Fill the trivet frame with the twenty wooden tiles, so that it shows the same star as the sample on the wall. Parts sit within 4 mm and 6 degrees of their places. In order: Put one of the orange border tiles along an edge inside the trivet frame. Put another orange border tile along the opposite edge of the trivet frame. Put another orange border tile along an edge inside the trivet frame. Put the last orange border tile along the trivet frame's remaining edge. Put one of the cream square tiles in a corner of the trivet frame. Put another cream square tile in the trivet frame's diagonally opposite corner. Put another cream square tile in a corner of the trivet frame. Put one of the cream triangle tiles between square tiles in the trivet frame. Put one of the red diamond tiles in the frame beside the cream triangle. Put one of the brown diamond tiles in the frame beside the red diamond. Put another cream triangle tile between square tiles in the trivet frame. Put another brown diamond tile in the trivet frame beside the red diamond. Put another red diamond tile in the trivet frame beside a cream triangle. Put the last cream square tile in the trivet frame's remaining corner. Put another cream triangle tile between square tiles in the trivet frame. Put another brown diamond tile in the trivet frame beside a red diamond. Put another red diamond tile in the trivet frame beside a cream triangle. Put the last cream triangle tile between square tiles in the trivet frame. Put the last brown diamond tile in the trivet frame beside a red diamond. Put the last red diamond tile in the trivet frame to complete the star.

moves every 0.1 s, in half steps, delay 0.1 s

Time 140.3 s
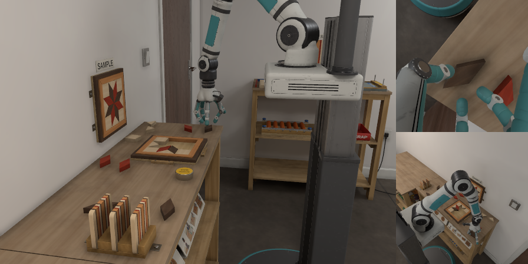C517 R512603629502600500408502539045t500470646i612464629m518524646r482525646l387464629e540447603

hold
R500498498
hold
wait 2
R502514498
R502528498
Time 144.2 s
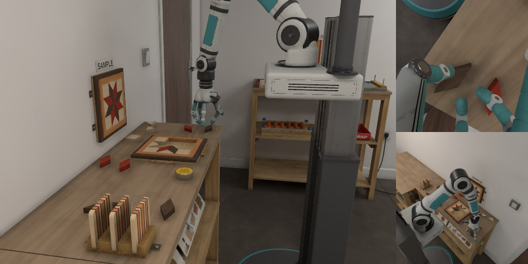C517 R510604626500600499409500542045t500469646i613463629m518525646r482524646l389464631e539446602

R515504521502494500500l498499498
R507500510
hold
hold
R502512498
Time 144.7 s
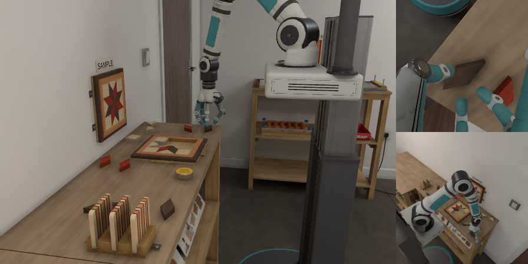C517 R512604629500600500408500539045t500469646i613463629m518525646r482525647l387463629e540447603

R502526498500498500500
R502530498
R502524500
R502514500
R502506500
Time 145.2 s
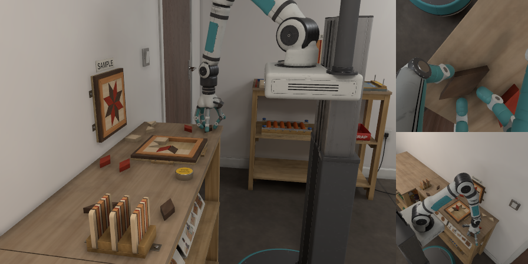C517 R512611629500600500408500539045t500469646i613463629m518525646r482525647l387463629e536452606

hold
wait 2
Rt500503500m498497500r502497500
Rt500504500m497496500r503496500
hold
Rt500504500m497496500r503496500
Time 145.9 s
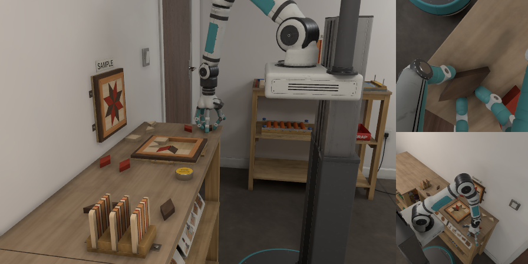C517 R512611629500600500408500539038t500473646i613463629m516522647r484522647l387463629e536452606

Rt500504500m498496500
Rt500504500m498497500
Rt500502499i499500501m499498499r502498499l501500501
Rt500504497i497501503m497496497r503496497l504501504
R502492498i495502504l507502506
R500474496500502500500t500506498i494502505m496495498r503495498l507503506
R489464479500506500500i494502505r503496499l506502505
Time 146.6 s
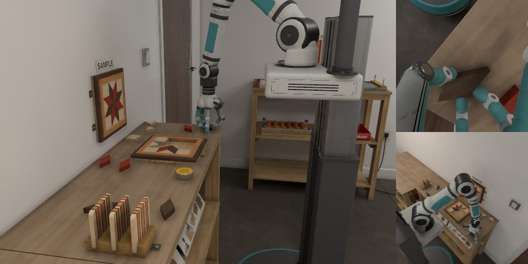C517 R512610629500600500408500539033t500474646i609465632m514519646r486519646l391464633e536452606

R469468452500514502500i494502504l506502505
R453476431500522502500i494502504m497495498l506502505
R447476421500526502500i494502504
R447476419500530502500l501500501
R446478419500534502500
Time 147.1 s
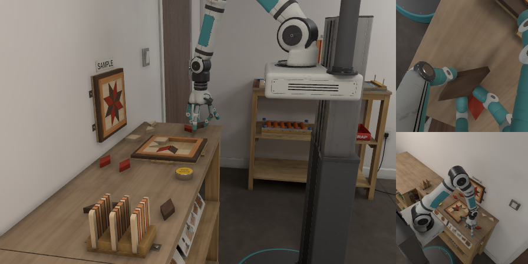C517 R499602611499600501418499557033t500475647i600467638m514520647r486519647l399467639e533445591

R449482421498536502500i497501502
R449484423498536504500i497501502
R449490425500536504500
R451494427500536502500i497501502
R451498425500536502500i497501502
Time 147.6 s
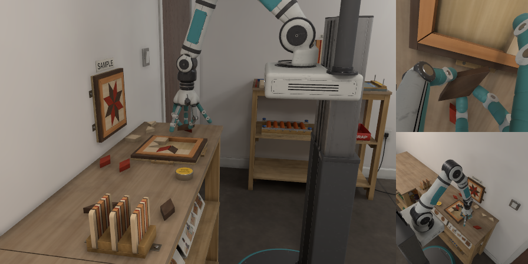C517 R486599592498600502439497579033t500475647i597468641m514520647r486519647l399467639e530443579

R449502423500534504500
R447506421500534504500
R445508422500534502500
R449508423500532502500
R453508431500526502500
